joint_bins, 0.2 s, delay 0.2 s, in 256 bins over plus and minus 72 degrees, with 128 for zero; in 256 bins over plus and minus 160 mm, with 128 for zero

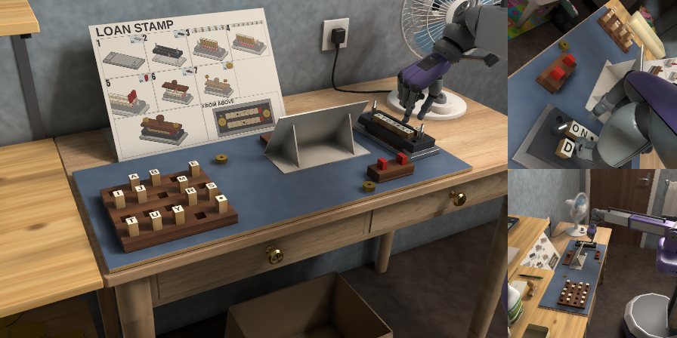R joints 20 83 202 36 -95 -116, 683 -117 96, 9 2 -100, -7 100 2, 7, tips 15 28 122, 15 68 123, 7 32 75, -8 29 68, -17 31 60. Torso joints 635. Base. Camera -160 612 566, 80 -33 -50, -38 -93 1

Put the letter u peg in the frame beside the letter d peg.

121 128 100 129 141 143 26 128 128 128 128 128 128 128 128 130 128 128 130 128 128 129 128 128 128 128
